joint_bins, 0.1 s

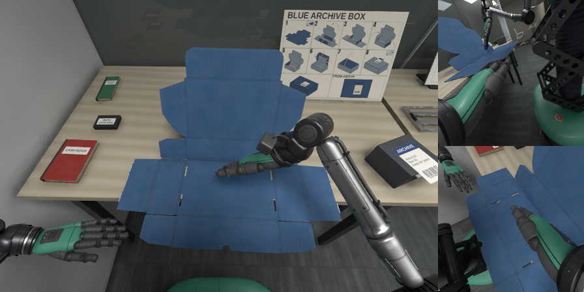R joints 17 22 -22 119 53 -101 15, 335 -62 836, -56 15 -81, 70 61 -37, 30, tips 55 104 74, 27 143 97, 4 154 102, -18 145 98, -40 123 85. L joints -22 42 11 87 109 -89 -94, 230 316 698, -21 -48 -85, -31 86 -41, 28, tips 55 -104 74, 27 -143 97, 4 -150 107, -17 -142 101, -40 -123 85. Torso joints 246. Base. Head 0 45. Camera 133 1 1292, 62 0 -79, 0 -100 0

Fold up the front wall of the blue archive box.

132 131 122 125 133 129 142 78 128 128 128 128 128 128 128 128 128 128 128 128 128 128 128 124 122 125 136 127 134 134 75 128 128 128 128 128 128 128 128 128 128 128 128 128 128 128 128 128 128 128 128 128
